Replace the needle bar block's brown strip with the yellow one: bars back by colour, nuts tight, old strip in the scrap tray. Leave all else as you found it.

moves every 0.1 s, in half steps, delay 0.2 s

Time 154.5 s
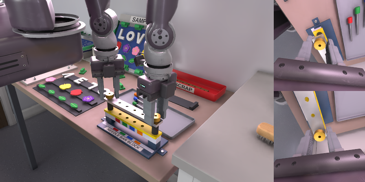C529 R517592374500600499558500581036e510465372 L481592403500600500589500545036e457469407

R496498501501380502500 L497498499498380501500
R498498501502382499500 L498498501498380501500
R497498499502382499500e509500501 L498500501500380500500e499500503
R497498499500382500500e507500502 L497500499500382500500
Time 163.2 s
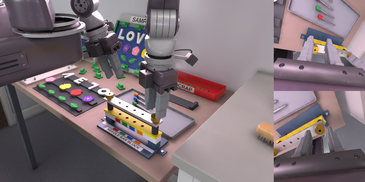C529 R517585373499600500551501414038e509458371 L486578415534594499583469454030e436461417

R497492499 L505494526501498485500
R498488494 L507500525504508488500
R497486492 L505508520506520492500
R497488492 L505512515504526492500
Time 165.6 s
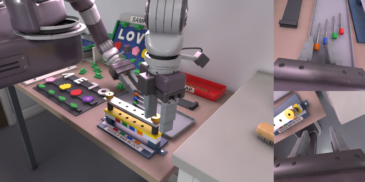C529 R516577351499600500551501414050e508451351 L503608445557557441428500430030e442515458

hold
hold
L498508501500500500497
L499518503500502500495
L499520504
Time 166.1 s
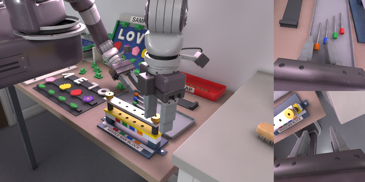C529 R516577351499600500551501414050e508451351 L503608445557557442429500430030e442515458

L499518504
L499510503
hold
hold
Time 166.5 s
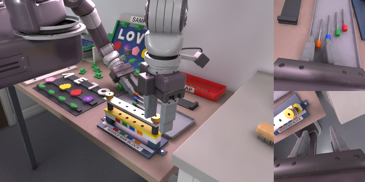C529 R516577351499600500551501414050e508451351 L503613445557557441428500431025e442520459

L497498499500500500484
hold
hold
hold
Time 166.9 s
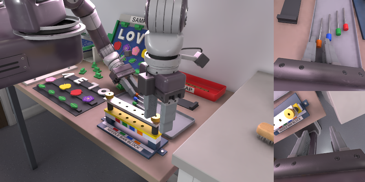C529 R516577351499600500551501414050e508451351 L503613445557557441428500431013e442520459

hold
L498496501499500498495
L498492501
L498482501
L499468496499498503500
L499440485492488513500
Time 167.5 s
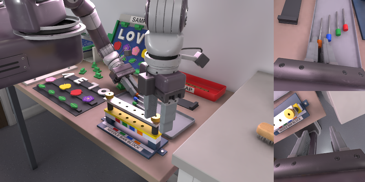C529 R516577351499600500551501414050e508451351 L503612445557557441428500431013e442520459

L498416471482476527500
L500408451466460543500
L501412434456448557500
L503414429454440562500
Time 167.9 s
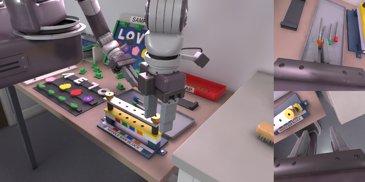C529 R516577351499600500551501414050e508451351 L504596440557560444445478420013e444500455

L503414429454436562500
L500416428453434561500
L500422428453432561500
L500432428454430558500
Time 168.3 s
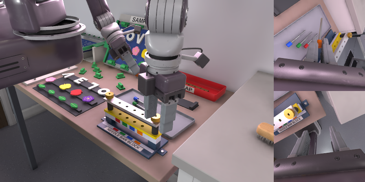C529 R516577351499600500551501414050e508451351 L504580427553567448496441419013e446482446

L501446430456428557500
L501460430458428557500
L501470430459426554500
L501478430461424552500
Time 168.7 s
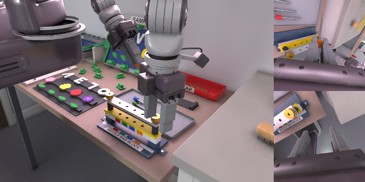C529 R516577351499600500551501414050e508451351 L505567412549574453560433457013e446464434

L501486430461422552500
L499492430462420549500
L499494430463420547500
L499498435466424543500
